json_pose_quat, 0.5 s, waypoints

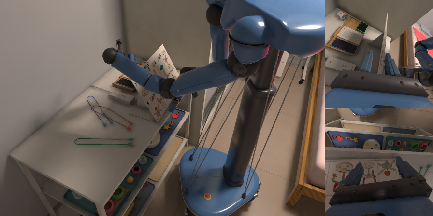R 301 -101 93, 30 -8 -95, 26 97 0, 94. L 495 -224 303, -48 -66 -58, -88 39 29, 35. Base. Camera 410 1002 1054, -3 -74 -67, -100 5 -1
{"right": {"position": [0.301, -0.101, 0.093], "rotation": [0.156, 0.128, 0.979, -0.021], "gripper": 0.094}, "left": {"position": [0.495, -0.224, 0.303], "rotation": [0.441, 0.538, -0.707, 0.132], "gripper": 0.035}, "base": [0.000, 0.000, 0.000]}

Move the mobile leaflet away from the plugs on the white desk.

{"left": {"position": [0.465, -0.270, 0.288], "rotation": [0.457, 0.553, -0.696, 0.006]}}
